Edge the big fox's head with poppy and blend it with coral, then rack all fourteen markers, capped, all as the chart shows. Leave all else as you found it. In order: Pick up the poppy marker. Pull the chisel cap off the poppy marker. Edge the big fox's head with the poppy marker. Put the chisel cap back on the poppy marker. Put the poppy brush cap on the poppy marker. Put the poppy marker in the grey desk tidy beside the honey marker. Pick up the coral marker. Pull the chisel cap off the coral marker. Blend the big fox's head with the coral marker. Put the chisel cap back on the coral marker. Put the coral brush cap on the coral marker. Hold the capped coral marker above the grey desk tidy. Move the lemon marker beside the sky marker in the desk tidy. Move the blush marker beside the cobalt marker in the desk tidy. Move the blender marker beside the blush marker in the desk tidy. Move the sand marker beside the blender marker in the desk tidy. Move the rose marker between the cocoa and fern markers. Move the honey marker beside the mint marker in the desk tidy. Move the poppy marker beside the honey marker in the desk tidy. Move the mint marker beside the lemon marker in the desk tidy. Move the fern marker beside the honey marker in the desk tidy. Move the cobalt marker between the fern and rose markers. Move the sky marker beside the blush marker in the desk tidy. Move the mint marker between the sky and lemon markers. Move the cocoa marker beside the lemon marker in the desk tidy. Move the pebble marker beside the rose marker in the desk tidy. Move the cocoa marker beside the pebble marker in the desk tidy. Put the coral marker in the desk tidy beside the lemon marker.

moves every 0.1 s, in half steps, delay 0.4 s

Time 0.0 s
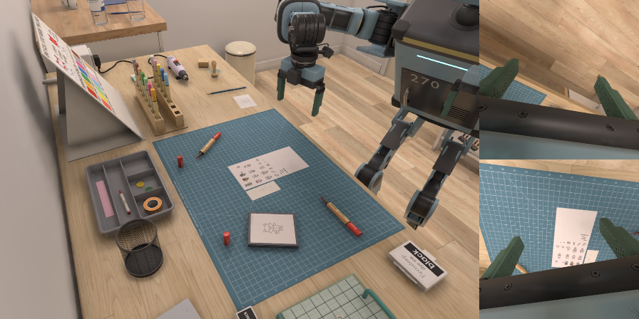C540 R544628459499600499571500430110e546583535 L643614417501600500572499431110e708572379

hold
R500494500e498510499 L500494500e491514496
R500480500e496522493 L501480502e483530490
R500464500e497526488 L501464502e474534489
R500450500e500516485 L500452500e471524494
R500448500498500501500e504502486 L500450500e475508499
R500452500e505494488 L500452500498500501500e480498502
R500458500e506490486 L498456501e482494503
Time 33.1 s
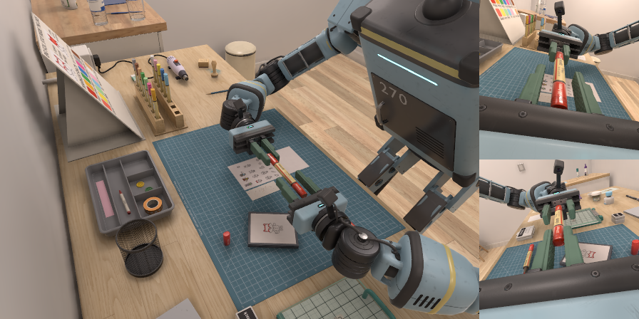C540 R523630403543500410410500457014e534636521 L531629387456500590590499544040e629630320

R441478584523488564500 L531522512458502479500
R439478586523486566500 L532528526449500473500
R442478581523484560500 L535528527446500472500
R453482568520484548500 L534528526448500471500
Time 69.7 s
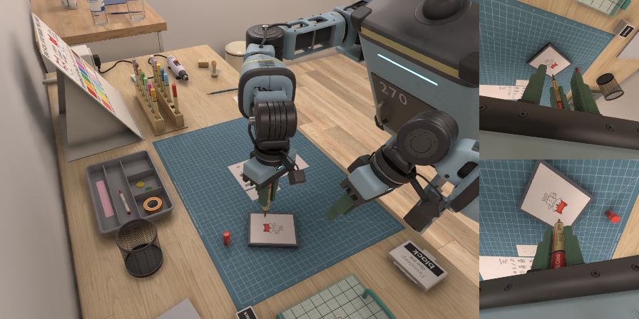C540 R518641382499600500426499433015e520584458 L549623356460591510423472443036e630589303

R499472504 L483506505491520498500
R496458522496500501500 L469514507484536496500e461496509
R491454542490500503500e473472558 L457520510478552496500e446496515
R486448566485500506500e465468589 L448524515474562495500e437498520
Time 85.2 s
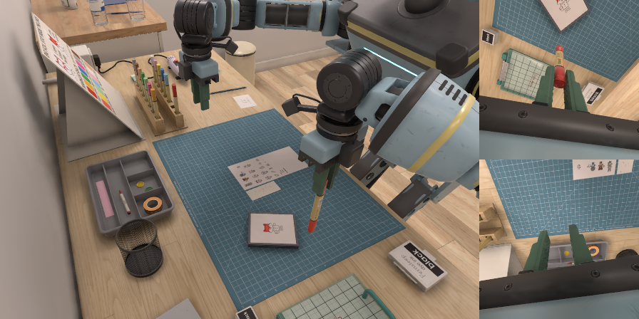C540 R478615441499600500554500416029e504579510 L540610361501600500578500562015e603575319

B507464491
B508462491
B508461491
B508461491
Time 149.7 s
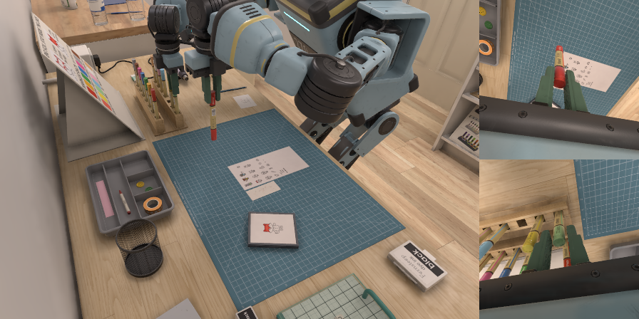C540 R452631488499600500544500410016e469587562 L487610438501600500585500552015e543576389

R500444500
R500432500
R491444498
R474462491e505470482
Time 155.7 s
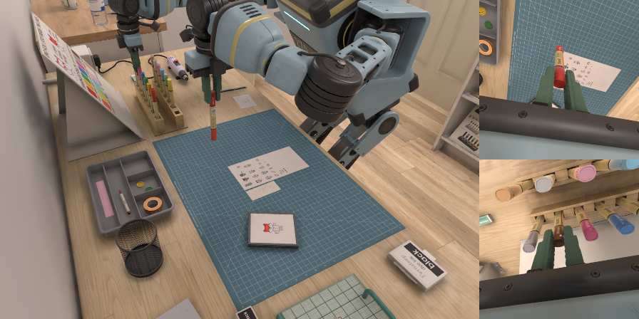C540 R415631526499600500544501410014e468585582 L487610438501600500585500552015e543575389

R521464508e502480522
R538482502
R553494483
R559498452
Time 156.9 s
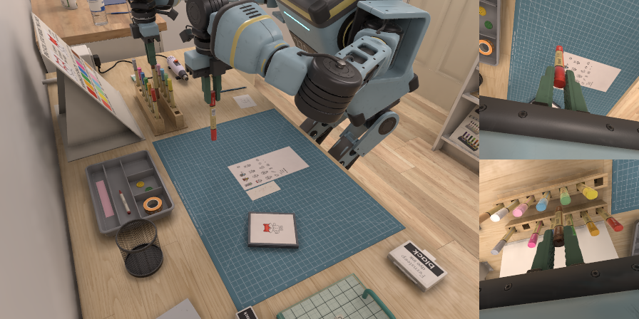C540 R435616504499600500544501410014e468578574 L487610438501600500585500552015e543575389

R545506497e497506511
R527502507e497502518
R512502505e498502509
Re500502500
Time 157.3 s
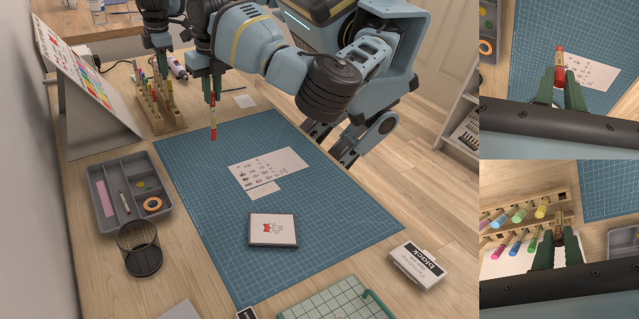C540 R447617488499600500544501410014e470578560 L487610438501600500585500552015e543575389

hold
hold
hold
hold
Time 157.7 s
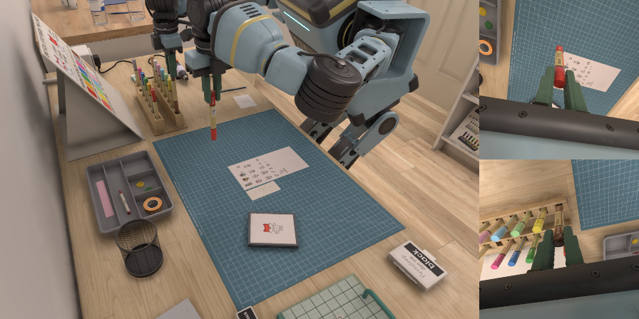C540 R453618488499600500544500410014e469579562 L487610438500600500585500552015e543575389

R500504500
R498508499
R498514501
R500522500
R500542500
R500558500
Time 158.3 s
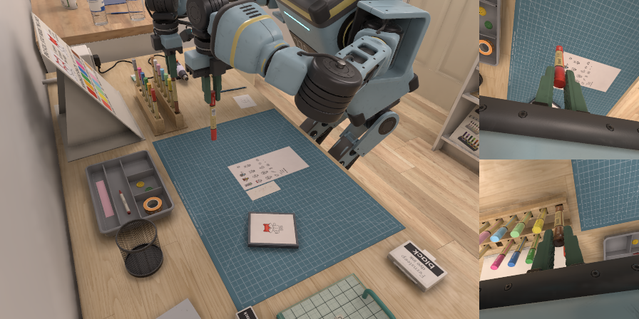C540 R453618488499600500544500410014e469579562 L487610438501600500585500552015e543575389

R500554500
R500534500
R500516500
hold
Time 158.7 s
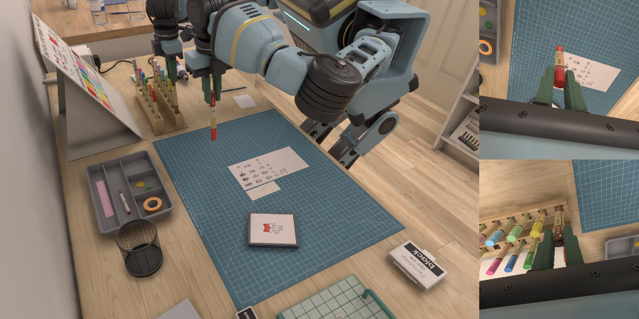C540 R452623488499600500544500410014e469582562 L487610438500600500585500552015e543575389

hold
hold
R500502500500500500514
hold
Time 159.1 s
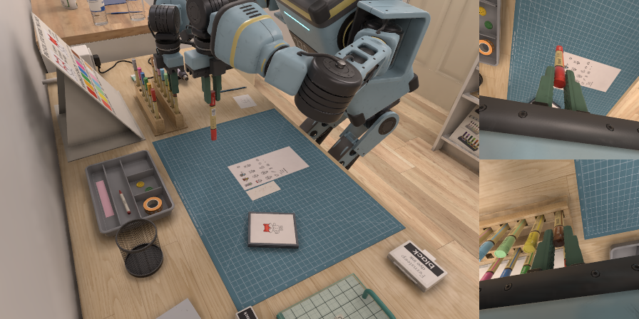C540 R452631488499600500544500410014e469587563 L487610438501600500585500552015e543575389

hold
hold
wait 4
R500484500
R500454500
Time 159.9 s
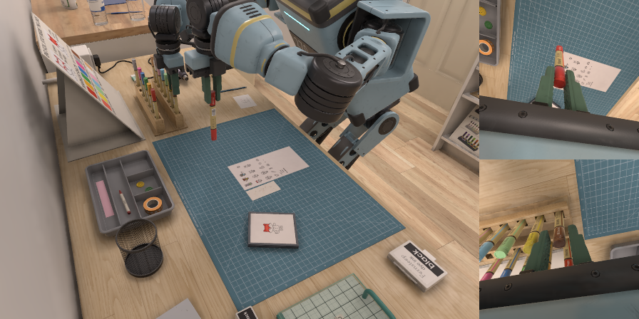C540 R452632488499600500544500410028e469587563 L487610438501600500585500552015e543575389

R494444508
R481456522
R459478545e495484533
R434492569e493490550
R420498585e495494562
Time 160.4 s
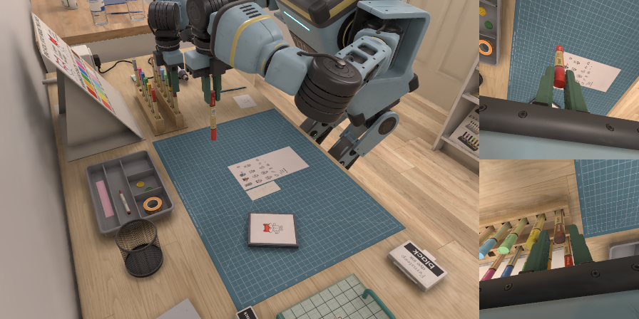C540 R452629489499600500544500410028e469585563 L487610438501600500585500552015e543575389

R420500590e497498561
R418498590e499496554
R420500590e501496548
R418500590e500492535
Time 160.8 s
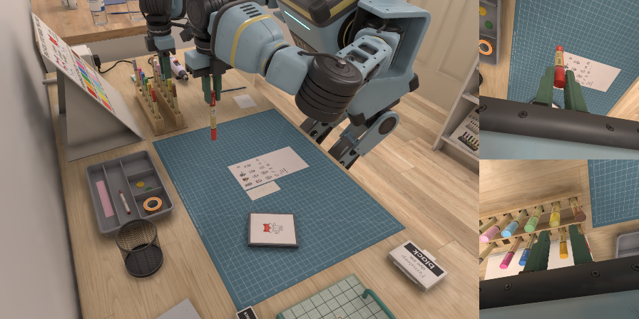C540 R444621497499600500544500410028e468581569 L487610438500600500585500552015e543575389

R419500588
R430504576
R450510556
R472526533
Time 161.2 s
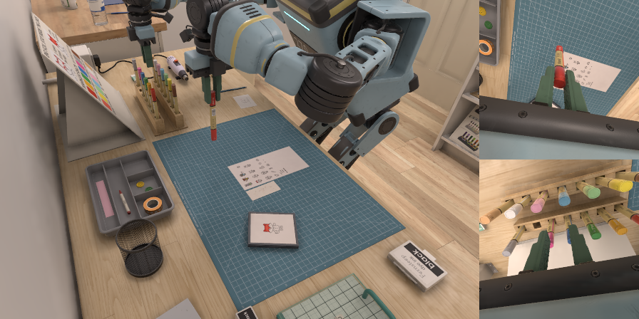C540 R426621517499600500544500410028e468581581 L487610438500600500585500552015e543575389

R489542512
R499546502
R502534499
R500518500
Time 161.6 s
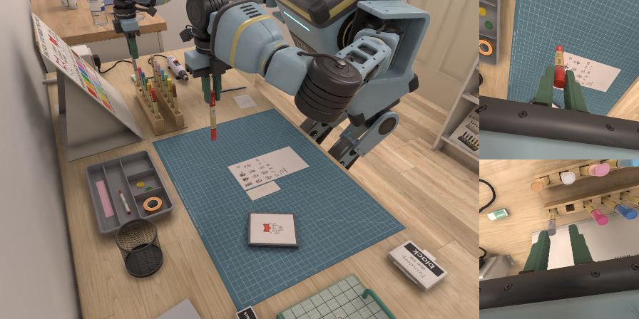C540 R413622532499600500544500410028e468580585 L487610438500600500585500552015e543575389

R499508498
hold
hold
hold
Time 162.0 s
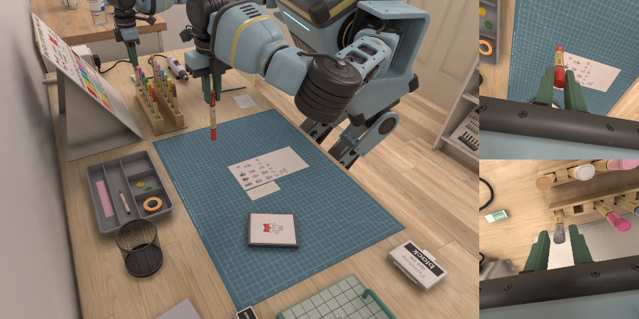C540 R411630535499600500544501410028e468584586 L487610438501600500585500552015e543575389

R500500500500500500471
hold
hold
hold
R500488500
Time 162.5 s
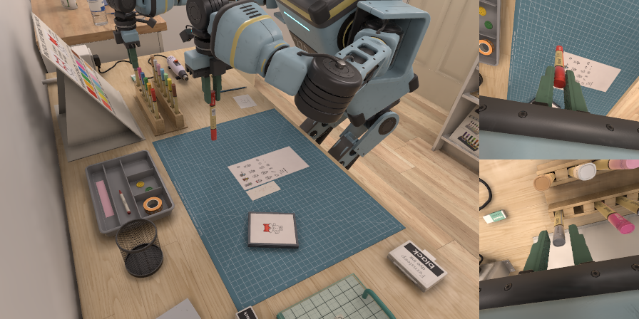C540 R410631535499600500544501410028e468585586 L487610438501600500585500552015e543575389

R500464500
R500444500
R502436499e501464496
R505444490e499468488
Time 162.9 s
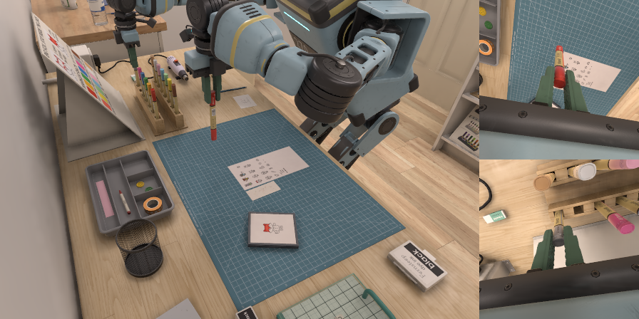C540 R410631535499600500544501410015e468585586 L487610438501600500585500552015e543575389

R514466475e497478482
R518490462
R519500457
R515504466
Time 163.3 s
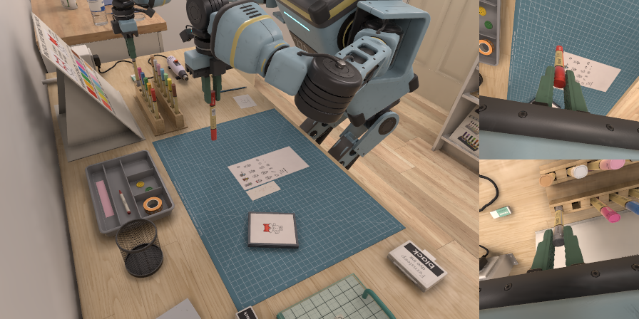C540 R411621535498600500544501410014e468580585 L487610438501600500585500552015e543575389

R508504485
hold
hold
hold
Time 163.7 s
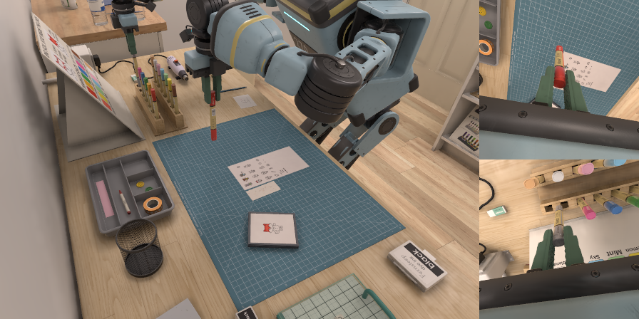C540 R414617528499600500544501410014e468577581 L487610438501600500585500552015e543575389

hold
R500504500
R502508499
R502514499
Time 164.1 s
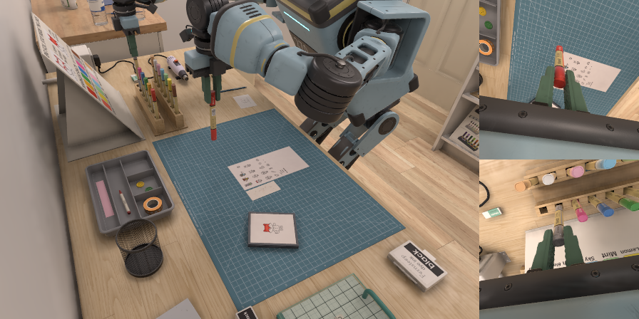C540 R415617526499600500544501410014e468578580 L487610438500600500585500552015e543575389

R500522500
R500542500
R500558500
R500552500
R500536500499500502500
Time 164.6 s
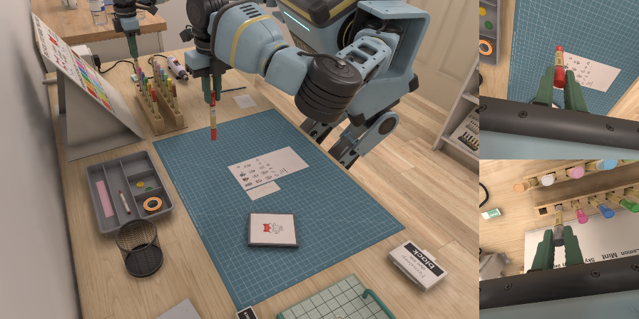C540 R415619526499600500544501410014e468579581 L487610438501600500585500552015e543575389

R500518500
hold
hold
hold
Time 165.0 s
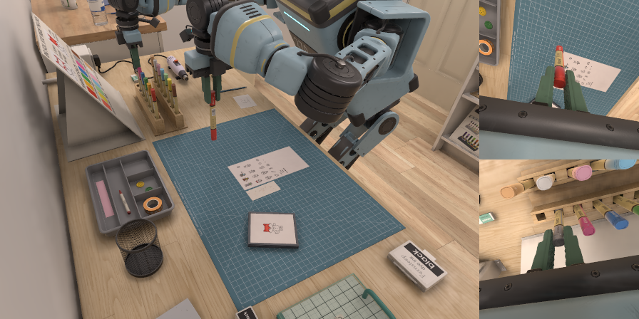C540 R415629526499600500544501410014e468584582 L487610438501600500585500552015e543575389

R500500500500500500514
hold
hold
hold
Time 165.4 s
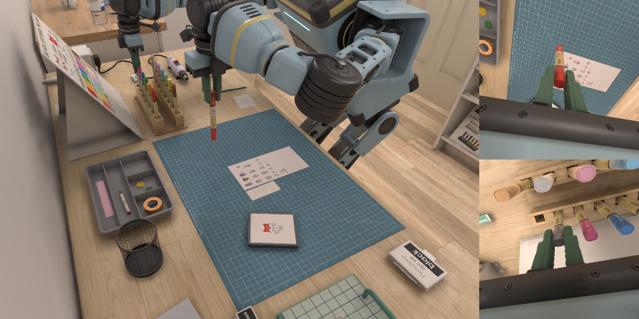C540 R415631526498600499544501410014e468585582 L487610438500600500585500552015e543575389

R500484500
R500456500
R505444495
R516456485e498472492
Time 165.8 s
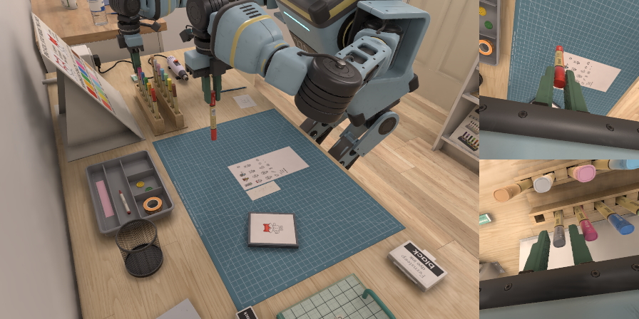C540 R415631526498600499544501410028e468585583 L487610438501600500585500552015e543575389

R534476465
R555492445
R569500430501500498500
R575500427
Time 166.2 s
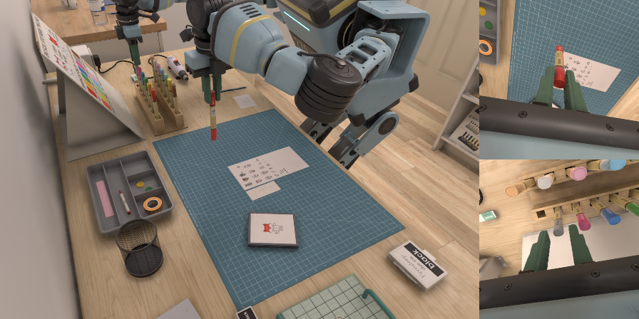C540 R416623525498600499544501410028e468582582 L487610438501600500585500552015e543575389

R576500424
R576500424e503500460
R574500425e504496455
R573498427e505498451
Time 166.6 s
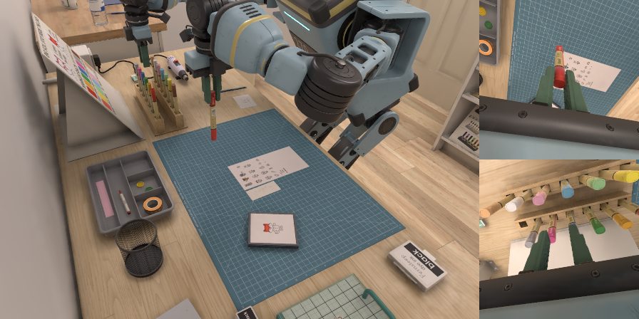C540 R428621513498600500544501410028e468581579 L487610438501600500585500552015e543575389

R561504439e506504455
R542510457e505506467
R524526476e503516482
R510544491e501522496
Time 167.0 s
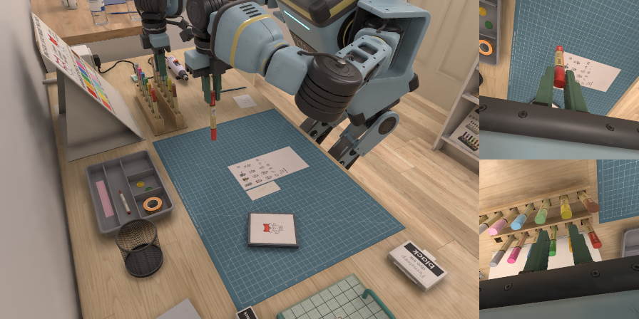C540 R444621497498600500544501410028e468581570 L487610438501600500585500552015e543575389

R501544498
R498536501
R498518501
hold
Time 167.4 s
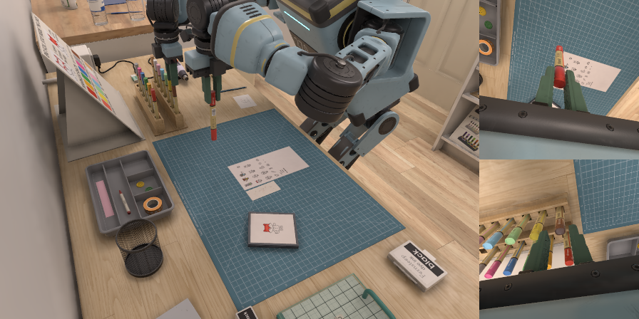C540 R452625488499600500544501410028e469583562 L487610438501600500585500552015e543575389

hold
hold
R500500500500500500471
hold
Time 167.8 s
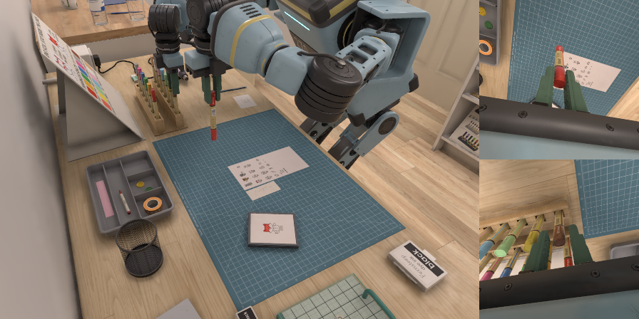C540 R452631488499600500544500410028e469586563 L487610438501600500585500552015e543575389

hold
hold
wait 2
R500488500
R500466500
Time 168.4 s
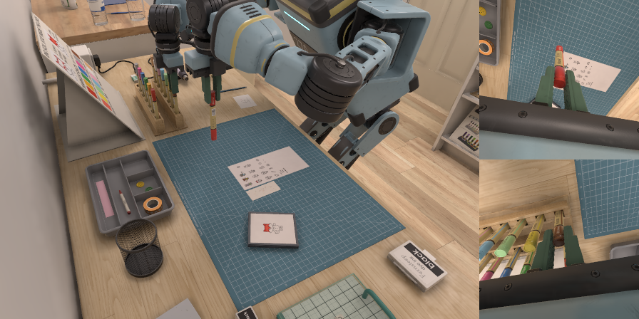C540 R452631488499600500544500410015e469586563 L487610438501600500585500552015e543575389

R500446500
R500434500
R491442496
R474462491
R455482504
